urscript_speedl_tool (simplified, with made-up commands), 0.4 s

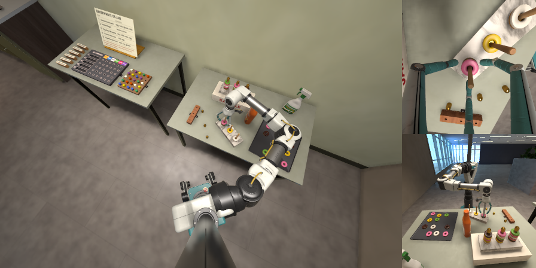R 186 958 487, 0 100 0, -69 0 -73, 57, tips 0 -35 199, 30 18 199, -31 18 199. Base. Camera 1038, 0 93 36, 100 0 0

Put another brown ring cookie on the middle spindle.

speedl(in_tool([0.040, -0.005, -0.184, 0.00, 0.00, 0.00]), a=5)
rq_move(171)
set_thumb([0.000, 0.000, 0.000])
set_index([0.000, 0.000, 0.000])
set_middle([0.000, 0.000, 0.000])
set_base([0.000, 0.000, 0.000])
